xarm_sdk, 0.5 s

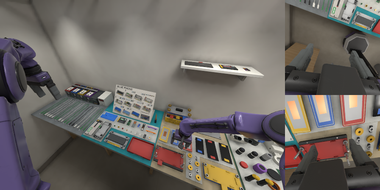R 500 -161 104, 1 0 -100, -13 -99 -1, 82. L 416 569 468, 0 0 -100, 0 -100 0, 94. Base. Camera 135 18 765, 78 17 -60, 21 -98 0
right.set_servo_cartesian([499.6, -160.5, 103.5, -179.7, -0.4, -7.7])
right.set_gripper_position(741)
left.set_servo_cartesian([415.5, 568.7, 468.2, 180.0, 0.0, 0.0])
left.set_gripper_position(850)
base.move(0.0, 0.0, 0.0)

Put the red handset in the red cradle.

right.set_servo_cartesian([582.1, -244.4, 83.5, -179.9, -0.4, -7.7])
left.set_servo_cartesian([416.0, 568.5, 468.1, 180.0, -0.1, 0.0])
base.move(-0.1, 0.0, 0.0)
